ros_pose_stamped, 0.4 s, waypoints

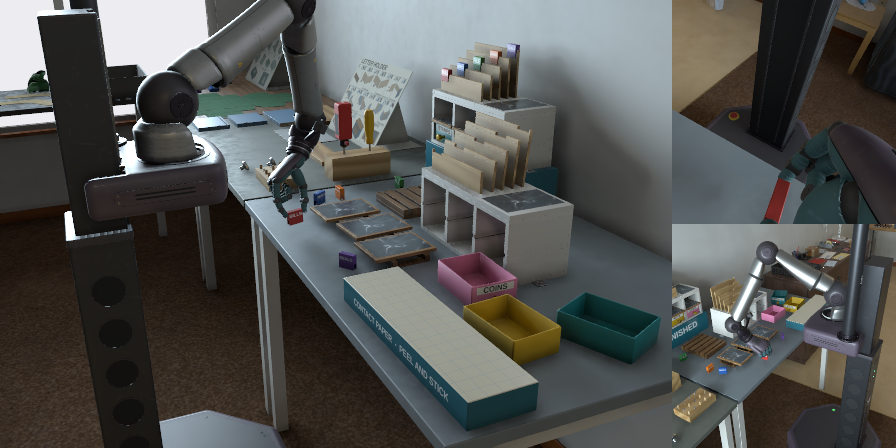R 350 169 60, 11 -38 -92, -99 -14 -6, 20, tips 15 23 124, 15 71 125, 7 44 68, -10 40 60, -21 40 55. Base. Camera -104 -1332 630, 33 87 -36, 93 -36 -3
pose: {position: {x: 0.3499, y: 0.1688, z: 0.0601}, orientation: {x: 0.736, y: -0.646, z: 0.171, w: 0.108}}
gripper: {position: 0.0195}
thumb: {thumb_x: 0.0151, thumb_y: 0.0229, thumb_z: 0.1243}
index: {index_x: 0.0151, index_y: 0.0713, index_z: 0.1252}
middle: {middle_x: 0.0066, middle_y: 0.0436, middle_z: 0.0684}
ring: {ring_x: -0.0097, ring_y: 0.0401, ring_z: 0.0604}
little: {little_x: -0.0210, little_y: 0.0397, little_z: 0.0548}
base: {forward: 0.0000, left: 0.0000, turn_left: 0.000}

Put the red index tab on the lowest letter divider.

pose: {position: {x: 0.3597, y: 0.1608, z: 0.0721}, orientation: {x: 0.615, y: -0.767, z: 0.174, w: 0.057}}
gripper: {position: 0.0053}
thumb: {thumb_x: 0.0158, thumb_y: 0.0320, thumb_z: 0.1225}
index: {index_x: 0.0161, index_y: 0.0627, index_z: 0.1234}
middle: {middle_x: 0.0066, middle_y: 0.0436, middle_z: 0.0642}
ring: {ring_x: -0.0097, ring_y: 0.0407, ring_z: 0.0576}
little: {little_x: -0.0211, little_y: 0.0407, little_z: 0.0525}
base: {forward: 0.0000, left: 0.0008, turn_left: 0.000}
